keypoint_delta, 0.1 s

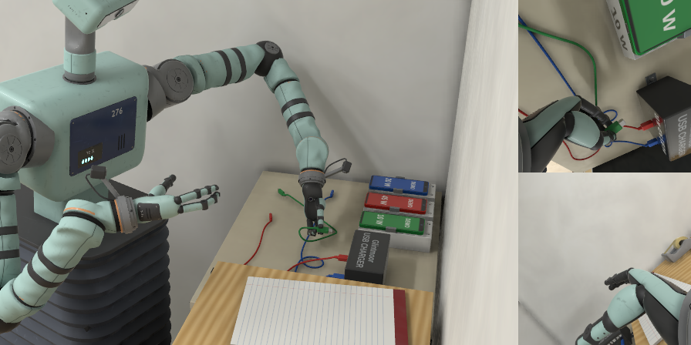R -107 624 1256, 58 -10 80, 80 -5 -59, 81, tips 13 -10 103, 18 89 104, 3 90 105. L 156 883 1572, 9 11 -99, 16 -98 -9, 3, tips 13 -33 104, 18 -48 105, 3 -48 105. Base. Camera 955, 1 43 90, 100 -2 0

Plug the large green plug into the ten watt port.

R500500500 L513512481481488500485480497t503477489i498516493m501508496 B500500500
